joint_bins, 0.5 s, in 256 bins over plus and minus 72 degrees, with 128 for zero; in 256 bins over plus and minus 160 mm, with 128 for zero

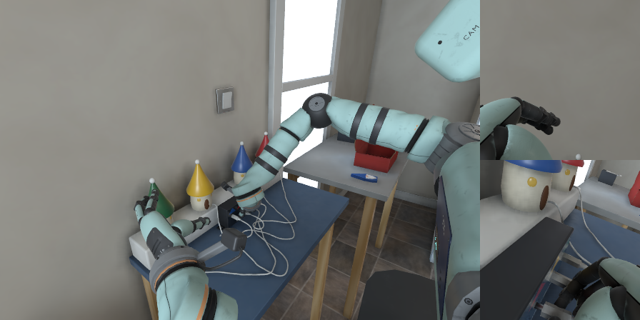R joints 112 30 -129 85 -120 83 -17, 586 -192 32, 45 0 -89, -15 -99 -8, 2, tips 14 28 90, 16 47 92, 6 37 55. L joints 19 45 2 139 48 -47 96, 477 171 300, 44 -87 -22, -86 -33 -40, 81, tips 13 10 103, 18 -89 104, 3 -89 105. Torso joints 210. Base. Camera 191 399 533, 53 -76 -39, -83 -56 -3

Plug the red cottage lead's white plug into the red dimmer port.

127 127 128 125 129 128 126 0 130 143 117 131 114 116 128 128 128 128 128 128 128 128 128 128 255 128 128 128 128 128 128 128 128 128 128 128 128 128
